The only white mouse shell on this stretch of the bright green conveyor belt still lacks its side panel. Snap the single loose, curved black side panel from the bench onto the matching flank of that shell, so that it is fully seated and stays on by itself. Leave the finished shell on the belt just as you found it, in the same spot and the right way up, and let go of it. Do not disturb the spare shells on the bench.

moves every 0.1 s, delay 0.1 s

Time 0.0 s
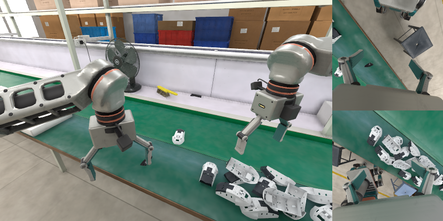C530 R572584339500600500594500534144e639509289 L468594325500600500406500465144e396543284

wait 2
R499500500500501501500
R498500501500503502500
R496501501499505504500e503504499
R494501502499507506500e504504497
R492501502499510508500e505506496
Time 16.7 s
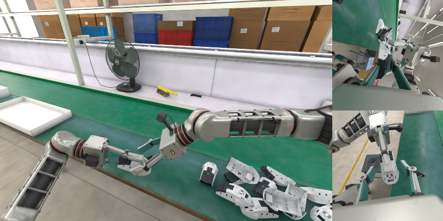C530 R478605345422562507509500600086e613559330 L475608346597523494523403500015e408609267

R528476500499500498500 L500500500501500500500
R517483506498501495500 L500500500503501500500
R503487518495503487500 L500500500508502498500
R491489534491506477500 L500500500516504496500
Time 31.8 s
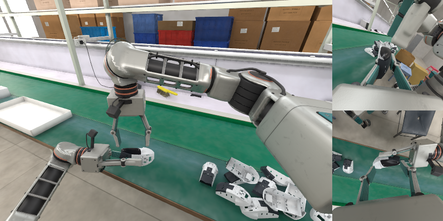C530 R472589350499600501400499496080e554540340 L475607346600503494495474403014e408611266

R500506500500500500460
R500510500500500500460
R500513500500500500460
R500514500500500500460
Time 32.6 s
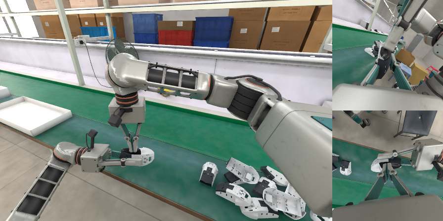C530 R471596350499600501400499496000e555545341 L474607346600504494495474403014e408611266

R500514500
R501514500
R501514500
hold
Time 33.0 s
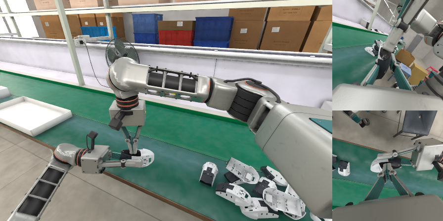C530 R471598350498600502400498496000e555547341 L474609346600503494495473404015e408611265

hold
hold
R501508499
R501505499
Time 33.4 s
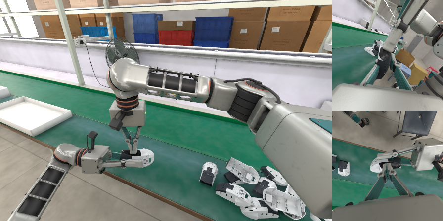C530 R471598350498600502400498496000e555547341 L474608346600503494495473404015e408611265

R501500499
R501498499
R501499499
R501501498
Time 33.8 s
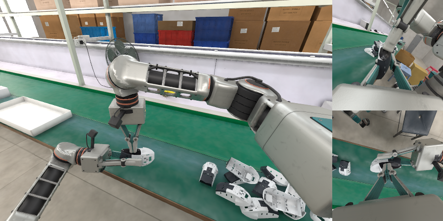C530 R471596350498600502400498496000e555546341 L475607346600503494495474404015e408611266

R501503497
R501503496
R501502496
R500500496499500500540
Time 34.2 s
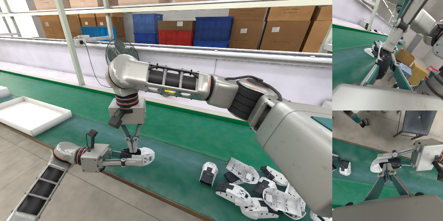C530 R471596350498600502400498496000e555545341 L475607345600503494495475403014e408611266

R500494497499500500540
R500488498499500500540
R500482501499500499540
R501479503500500499540
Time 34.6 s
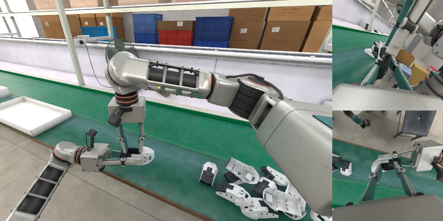C530 R471593349498600501400498496045e555544341 L475606346600503494495475403014e408611266

R500482504500500500528
R500488502
R500494501
hold
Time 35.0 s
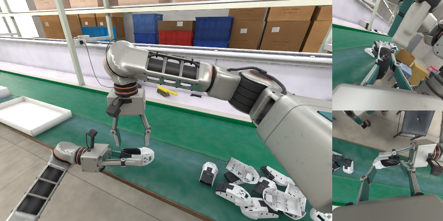C530 R472588350498600501400498496082e555540340 L475607346600503494495474403014e408611266

hold
hold
R500497500
R500493500
R501488500500503501500 L500500501498500501500
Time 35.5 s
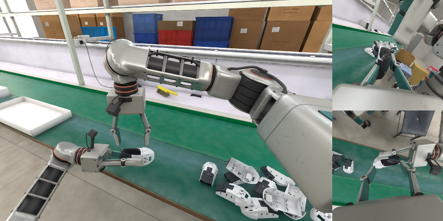C530 R472587350498600501400498496082e555539340 L475607346600503494495474403014e408611266

R503487501500506503500 L500500502494500501500
R507493502499515508500 L501500504486500503500
R510500503499523513500 L503501505478499505500
R514507504497532517500 L504500507471499507500
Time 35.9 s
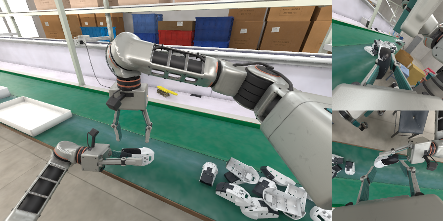C530 R473584350493600501400493506082e557537340 L475607347600505493495465406014e408610266

R516510504495537520500 L504500509466498508500
R517512504491539522500 L503500510464497508500
R518512504489540523500 L503501510463496509500
R518512504486539523500 L504501509464496509500
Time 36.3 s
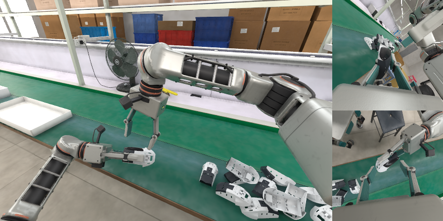C530 R478587352471596503416473548082e575544341 L476607349599511493502432427014e408606270

R518511504484538524500 L503501509464495509500e507488511
R518511504482536524500 L503501509464494509500e507489511
R518512504480535524500 L503501510464494509500e508488511
R518511504477533524500 L504501509466494509500
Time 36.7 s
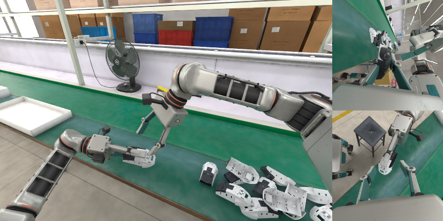C530 R484591353447585505455467583082e597555337 L477608353598518492514408462014e410602273

R518511504475531524500 L503501508469494508500
R517510504475527522500 L502500506477495506500
R515509503477523520500 L501500503486497504500
R510507502483516515500 L500500502
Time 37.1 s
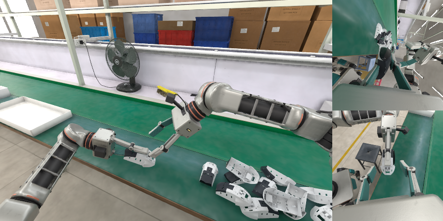C530 R490595354428569506495487599082e615565328 L478608355597524491524403496014e412598277

R507505502489510509500 L500501501498499500500
hold
R501501500498502502500 L500500500
L500499500500500500500
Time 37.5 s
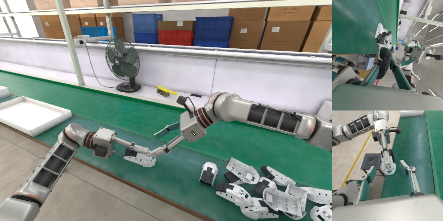C530 R492596355422562506508500600082e622568322 L478608355597524491524403500014e412597277

hold
R500500500 L500500500
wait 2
R497503500
R492506501500499500500
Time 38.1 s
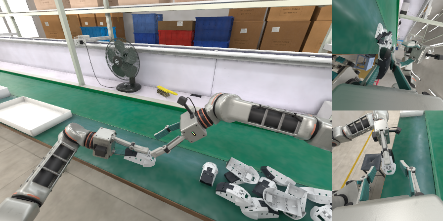C530 R492596355421561507509500600082e622568322 L478608355597524491524403500014e412597277

R484513502500498500500
R479518503501497500500
R476520503
R476519502
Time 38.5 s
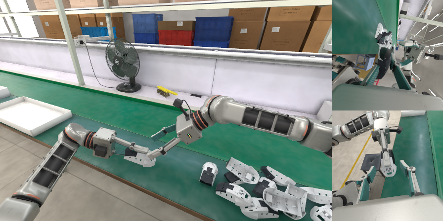C530 R488600355421561505507500600082e619571324 L478608355597524491525403500014e412597277

R478517502500499501500
R480516501
R485512501
R490507501
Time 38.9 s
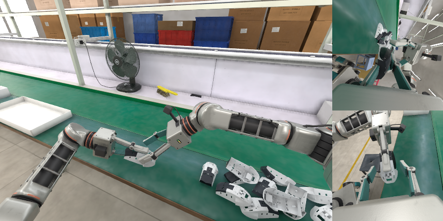C530 R480606356421561504505500600082e612575327 L478608355597524491525403500014e412597277

hold
R499501500500501500460
R500500500500501500460
R501500499500500500460
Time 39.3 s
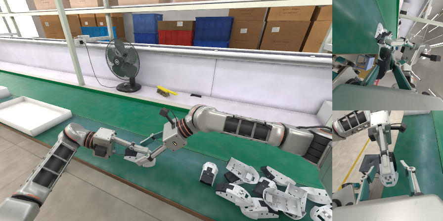C530 R478608356421561504505500600082e610577328 L478608355597524491524403500014e412597277

R501499500500500500460
R501499500500500500460
R500499500500500500460
R500500500500500500460
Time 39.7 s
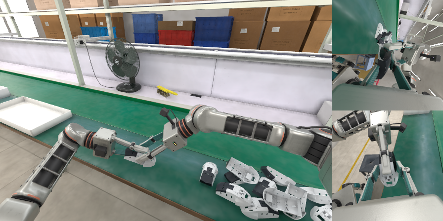C530 R478608356421561504505500600059e610577328 L478608355597524491524403499014e412598277

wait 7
L499500500499500500540
L499500500499500500540
L499500500500500500540
L500500500500500500540
L500500500500500500540
L500500500500500500540
L500500500500500500540
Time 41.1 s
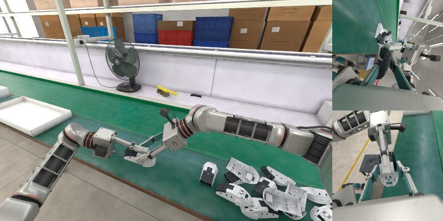C530 R478608356421561504505500600059e610577328 L478608355597524491524403500022e412598277

L500500500500500500533
hold
L500500500
hold
